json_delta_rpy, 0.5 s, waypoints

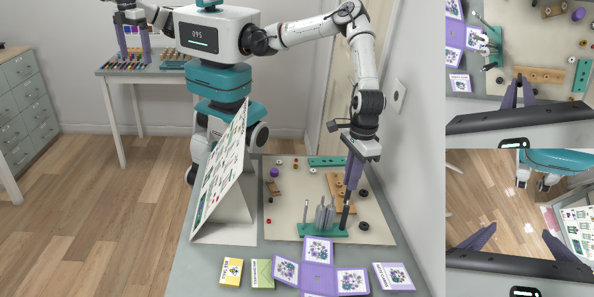R 355 -116 1167, 0 0 -100, 0 100 0, 128. L 246 690 911, 0 0 -100, -65 -76 0, 14. Base. Camera 1054 912 1539, -63 -56 -55, -65 76 -3

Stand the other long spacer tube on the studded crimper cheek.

{"right": {"position": {"x": -0.1, "y": -0.3, "z": 0.0}}, "left": {"position": {"x": 93.6, "y": -32.0, "z": 109.4}, "rotation": {"roll": -0.1, "pitch": 0.0, "yaw": 0.0}, "grip": 0.07}}
